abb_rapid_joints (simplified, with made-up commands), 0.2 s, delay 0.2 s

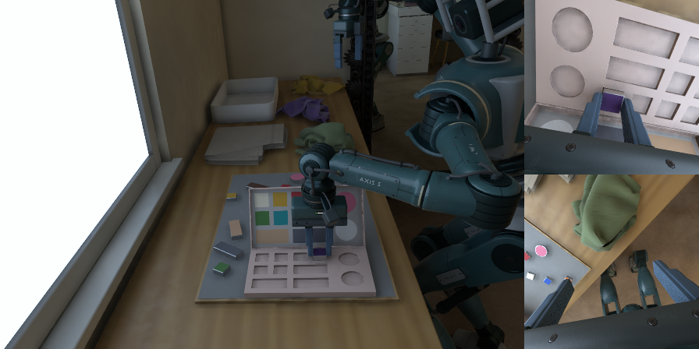R joints 137 5 -106 70 -42 98 -118, 416 17 312, 0 0 -100, 0 -100 0, 110. L joints 99 127 -92 116 87 -96 -65, 171 568 41, 0 1 -100, 81 58 1, 27. Torso joints 246. Base. Camera -247 1193 605, 60 -66 -45, -77 -64 -8
T_ROB_R: MoveAbsJ [137.4,5.1,-105.8,70.4,-42.5,97.6,-118.3], v10, fine, tool0;
T_ROB_R: g_MoveTo 110.0;
T_ROB_L: MoveAbsJ [98.7,126.8,-92.1,115.8,86.9,-96.5,-65.4], v10, fine, tool0;
T_ROB_L: g_MoveTo 27.4;
Set_torso [246.1];
Set_base [0.0,0.0,0.0];

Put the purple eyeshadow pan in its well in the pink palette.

T_ROB_R: MoveAbsJ [137.4,5.1,-105.8,70.3,-42.5,97.6,-118.3], v10, fine, tool0;
T_ROB_L: MoveAbsJ [98.6,127.0,-92.9,115.9,86.5,-95.6,-65.5], v20, fine, tool0;
T_ROB_L: g_MoveTo 24.6;
Set_base [-0.1,-0.1,0.0];
